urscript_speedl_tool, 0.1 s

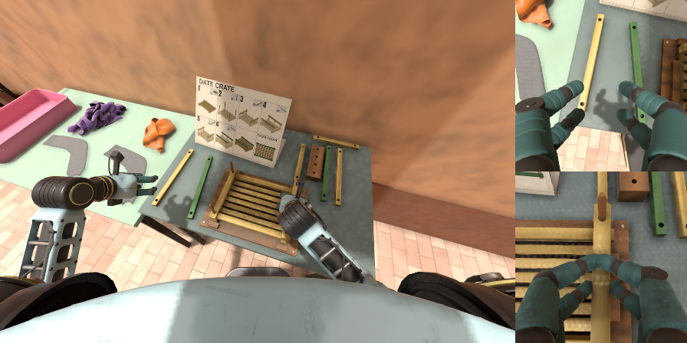R 124 582 246, 16 83 54, 96 -1 -28, 0, tips 19 -7 127, 19 3 126, -19 16 130, -19 -16 130. L -359 503 280, 9 82 57, 99 0 -15, 37, tips 19 27 131, 19 -27 131, -19 -28 131, -19 27 131. Base. Head 0 57. Camera 1488, 0 84 54, 100 0 0

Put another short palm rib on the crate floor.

speedl(in_tool([-0.038, 0.002, 0.054, 0.00, 0.00, 0.00]), a=5) # right
rq_move(255) # right
set_thumb([0.000, 0.000, 0.000]) # right
set_index([0.000, 0.000, 0.000]) # right
set_middle([0.000, 0.000, 0.000]) # right
set_ring([0.000, 0.000, 0.000]) # right
speedl(in_tool([0.000, 0.000, 0.000, 0.00, 0.00, 0.00]), a=5) # left
rq_move(169) # left
set_thumb([0.000, 0.000, 0.000]) # left
set_index([0.000, 0.000, 0.000]) # left
set_middle([0.000, 0.000, 0.000]) # left
set_ring([0.000, 0.000, 0.000]) # left
set_base([0.000, 0.000, 0.00])
set_head([0.00, 0.00])
